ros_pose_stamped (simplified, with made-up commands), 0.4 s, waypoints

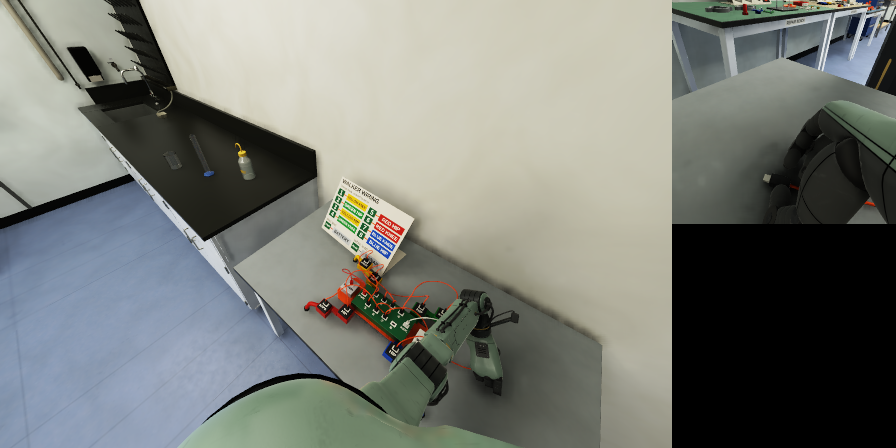R 64 -581 8, -33 -37 -87, -71 70 -3, 12, tips 22 35 129, 23 78 131, 8 53 89, -14 48 79. Base. Head -24 44. Camera 105 -34 869, 66 -29 -69, -40 -92 0
pose: {position: {x: 0.0639, y: -0.5814, z: 0.0079}, orientation: {x: 0.369, y: -0.893, z: 0.112, w: 0.232}}
gripper: {position: 0.0116}
thumb: {thumb_x: 0.0224, thumb_y: 0.0345, thumb_z: 0.1291}
index: {index_x: 0.0234, index_y: 0.0780, index_z: 0.1307}
middle: {middle_x: 0.0082, middle_y: 0.0526, middle_z: 0.0894}
ring: {ring_x: -0.0135, ring_y: 0.0485, ring_z: 0.0795}
base: {forward: 0.0000, left: 0.0000, turn_left: 0.000}
head: {pan: -0.415, tilt: 0.767}

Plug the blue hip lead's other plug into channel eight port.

pose: {position: {x: 0.0631, y: -0.5804, z: -0.0036}, orientation: {x: 0.367, y: -0.894, z: 0.111, w: 0.233}}
thumb: {thumb_x: 0.0224, thumb_y: 0.0340, thumb_z: 0.1290}
index: {index_x: 0.0232, index_y: 0.0787, index_z: 0.1302}
middle: {middle_x: 0.0081, middle_y: 0.0526, middle_z: 0.0895}
ring: {ring_x: -0.0136, ring_y: 0.0485, ring_z: 0.0796}
